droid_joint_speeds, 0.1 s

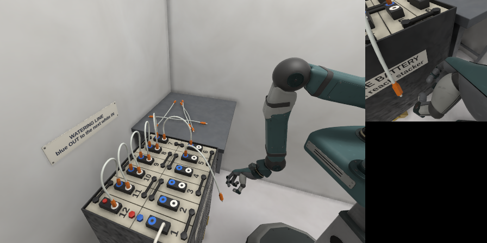R joints -72 69 125 -52 78, 159 421 781, -44 55 -71, 90 24 -37, 16, tips 18 25 106, 17 69 108, 7 44 74. Torso joints 744. Base. Camera -321 679 1479, 84 -7 -54, -8 -100 -1

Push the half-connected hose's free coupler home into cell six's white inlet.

[-0.15, 0.28, -0.19, -0.45, 0.44, 0.83, 0.000, 0.000, 0.000, 0.000, 0.000, 0.000, 0.000, 0.000, 0.000, 0.000, 0.000, 0.000, 0.00]
